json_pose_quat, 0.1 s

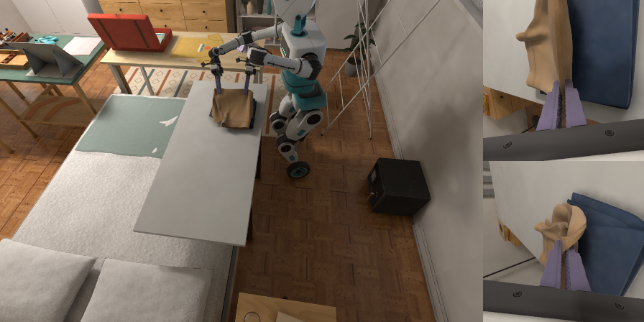R 575 30 915, 0 76 -65, -22 -64 -74, 7. L 405 70 916, 27 55 -79, -12 -80 -59, 7. Base. Camera 566 1469 2039, -4 -60 -80, -99 13 -4
{"right": {"position": [0.575, 0.030, 0.915], "rotation": [0.414, -0.904, 0.098, 0.047], "gripper": 0.007}, "left": {"position": [0.405, 0.070, 0.916], "rotation": [0.304, -0.941, 0.101, -0.112], "gripper": 0.007}, "base": [0.000, 0.000, 0.000]}

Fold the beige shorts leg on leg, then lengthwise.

{"right": {"position": [0.572, 0.019, 0.902], "rotation": [0.420, -0.901, 0.098, 0.047], "gripper": 0.005}, "left": {"position": [0.402, 0.059, 0.903], "rotation": [0.309, -0.939, 0.102, -0.112], "gripper": 0.006}}
